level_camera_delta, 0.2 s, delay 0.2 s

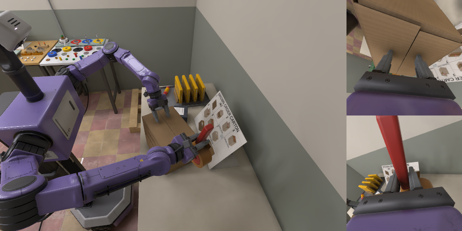R 121 539 391, 81 19 56, 52 22 -82, 26. L -54 674 634, 26 90 -34, 81 -1 59, 60. Base. Camera 961, 1 72 69, 100 -1 0

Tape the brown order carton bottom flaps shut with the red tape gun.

R504505506502497500474 L501504500500500500499 B500500500
